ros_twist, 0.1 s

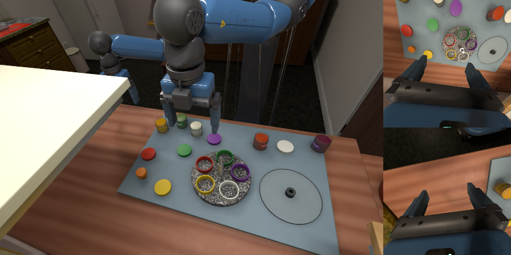R 420 -486 100, 0 1 -100, 0 100 1, 94. L 626 -109 239, 0 1 -100, 0 100 1, 94. Base. Camera 921 17 553, -64 -29 -72, -31 94 -10

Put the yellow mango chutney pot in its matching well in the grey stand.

right_twist: {linear: {x: 0.000, y: 0.000, z: 0.000}, angular: {x: 0.00, y: 0.00, z: 0.00}}
right_gripper: {position: 0.094}
left_twist: {linear: {x: 0.000, y: 0.000, z: 0.000}, angular: {x: 0.00, y: 0.00, z: 0.00}}
left_gripper: {position: 0.094}
cmd_vel: {linear: {x: 0.001, y: 0.006}, angular: {z: 0.00}}
